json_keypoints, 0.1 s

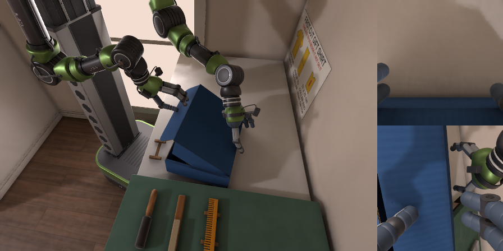R 473 -114 209, 77 26 -59, 58 11 81, 43, tips 0 -31 146, 12 29 147, -12 29 147. L 710 -44 95, 46 8 -88, 10 -99 -4, 104, tips 0 61 146, 12 -60 147, -12 -60 147. Base. Camera 773 -562 730, -33 56 -76, 87 49 -2
{"right": {"points": [380.9, -145.2, 279.5, 454.7, -117.2, 183.6, 491.4, -110.5, 234.8], "thumb": [0.0, -31.2, 145.5], "index": [11.5, 29.1, 146.9], "middle": [-11.5, 29.3, 147.0]}, "left": {"points": [654.5, -54.4, 200.7, 716.5, -105.7, 92.3, 703.8, 17.1, 97.4], "thumb": [0.0, 61.0, 145.7], "index": [11.5, -59.7, 147.0], "middle": [-11.5, -59.7, 147.1]}, "base": [0.0, 0.0, 0.000]}

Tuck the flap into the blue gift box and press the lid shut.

{"right": {"points": [381.2, -145.2, 279.1, 455.0, -117.3, 183.3, 491.8, -110.5, 234.7], "thumb": [0.0, -31.2, 146.4], "index": [11.5, 28.5, 146.9], "middle": [-11.5, 29.0, 147.0]}, "left": {"points": [655.8, -59.5, 181.8, 717.8, -111.3, 73.3, 705.0, 12.8, 78.6], "thumb": [0.0, 61.6, 145.6], "index": [11.5, -60.4, 147.0], "middle": [-11.5, -60.4, 147.0]}, "base": [0.0, -0.1, 0.000]}
